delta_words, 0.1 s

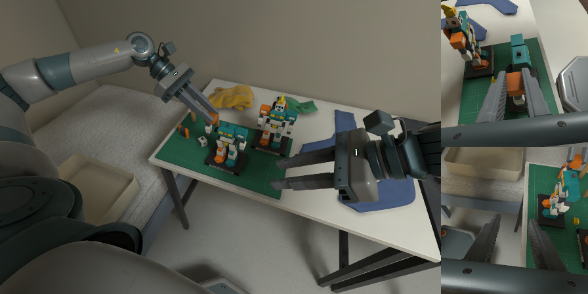R 131 366 247, -69 66 29, 39 0 92, 47. L -28 388 475, 72 62 -30, -38 1 -92, 25. Camera 575, 0 75 66, 100 0 0

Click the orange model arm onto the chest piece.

R right 0 L right 13 up 1 near 18 tipaway 0 close 25
